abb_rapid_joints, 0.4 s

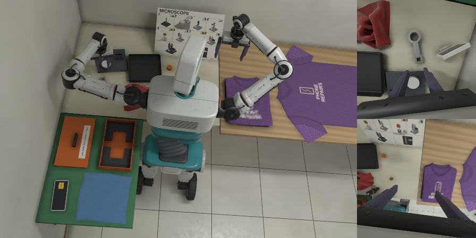R joints 152 43 -122 101 -46 98 -131, 377 -227 362, 0 0 -100, 0 -100 0, 128. L joints 113 84 -118 103 -89 84 39, 394 473 88, 1 0 -100, -36 93 0, 50. Torso joints 337. Base. Camera -817 94 1789, 48 -5 -88, 8 -99 10
T_ROB_R: MoveAbsJ [152.0,43.0,-121.7,101.4,-46.1,97.6,-131.3], vmax, fine, tool0;
T_ROB_R: g_MoveTo 128.0;
T_ROB_L: MoveAbsJ [113.3,83.5,-118.1,102.5,-88.9,84.3,39.5], vmax, fine, tool0;
T_ROB_L: g_MoveTo 49.9;
Set_torso [337.4];
Set_base [0.0,0.0,0.0];

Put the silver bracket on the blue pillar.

T_ROB_R: MoveAbsJ [152.0,43.0,-121.7,101.4,-46.2,97.6,-131.3], vmax, fine, tool0;
T_ROB_L: MoveAbsJ [109.7,94.0,-118.6,114.3,-95.0,82.7,44.5], vmax, fine, tool0;
Set_base [-0.1,0.0,0.0];
